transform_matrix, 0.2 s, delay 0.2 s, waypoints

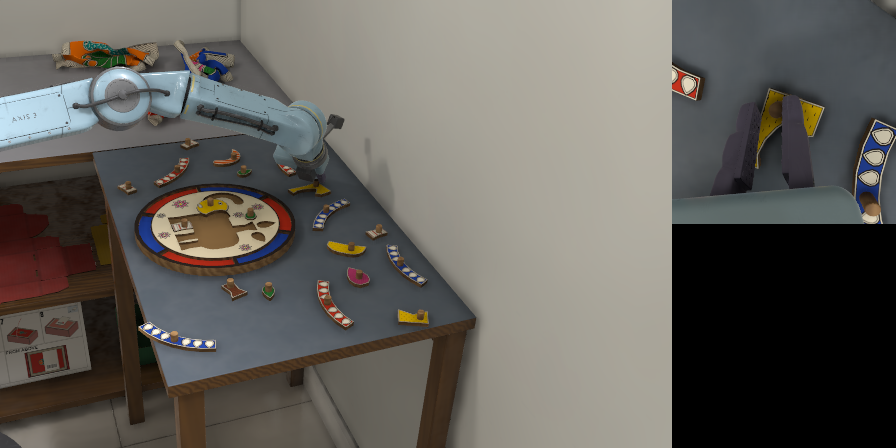R 856 71 33, 40 42 -81, 71 -70 0, 18. Base. Camera 292 -1278 831, 35 77 -53, 92 -38 6
matrix: 0.573 0.713 0.404 0.856 0.579 -0.701 0.416 0.071 0.580 -0.005 -0.815 0.033; gripper: 0.018
base: 0.000 0.000 0.000

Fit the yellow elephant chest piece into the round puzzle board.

matrix: 0.571 0.713 0.407 0.856 0.585 -0.702 0.407 0.071 0.576 0.005 -0.817 0.027
